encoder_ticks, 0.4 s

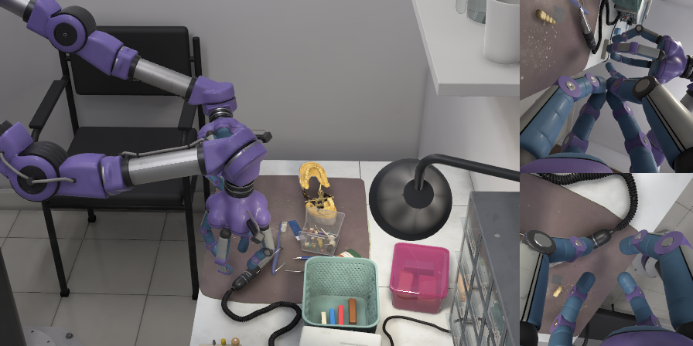R joints 40 20 59 66 -133 -108, 663 -451 87, -7 5 -100, -84 53 8, 54, tips 0 -37 179, 37 0 179, 0 37 179, -37 0 179. L joints 54 -18 15 90 -81 154, 681 -237 126, -2 -95 -30, 82 -19 54, 5, tips 0 12 180, 12 0 179, 0 -12 180, -12 0 180. Camera 533 -1718 1186, 12 81 -57, 99 -16 -2
2509,2273,2720,2802,531,815,54,0,-37,179,37,0,179,0,37,179,-37,0,179,2660,1840,2214,3075,1129,3795,5,0,12,180,12,0,179,0,-12,180,-12,0,180

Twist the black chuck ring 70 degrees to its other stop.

2580,2235,2610,2715,607,917,54,0,-37,179,37,-1,179,0,37,179,-37,0,179,2660,1840,2213,3076,1129,3794,0,0,9,179,10,0,178,0,-9,179,-10,0,179
